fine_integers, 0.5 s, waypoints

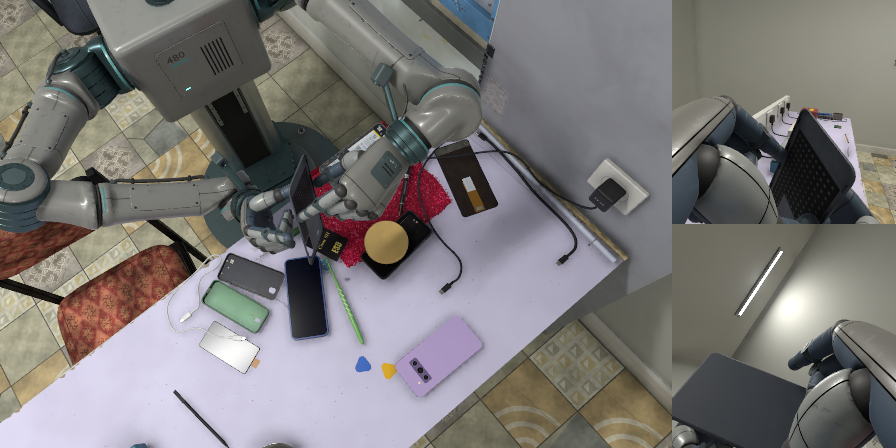R 546 14 269, 43 76 49, 71 -62 35, 59, tips 15 -6 122, 15 100 120, 6 37 87, -8 31 79, -18 32 70. L 557 44 307, -36 -71 -61, -66 65 -37, 28, tips 16 -14 122, 15 -81 123, 7 -32 70, -8 -29 64, -18 -31 57. Camera 850 3 971, -34 7 -94, 48 87 -11
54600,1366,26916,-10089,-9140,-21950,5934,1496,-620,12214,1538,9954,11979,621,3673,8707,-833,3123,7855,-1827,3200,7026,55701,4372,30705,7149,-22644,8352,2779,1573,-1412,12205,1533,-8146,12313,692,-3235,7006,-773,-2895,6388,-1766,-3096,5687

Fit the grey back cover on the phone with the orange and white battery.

55378,2515,27585,-10124,-9132,-21826,5924,1503,-559,12209,1543,9972,11976,622,3680,8721,-811,3146,7791,-1805,3214,7051,55728,4348,30694,7151,-22647,8347,1273,1655,-2773,11965,1651,-6715,12282,689,-3234,6993,-866,-2930,6342,-1711,-3099,5706
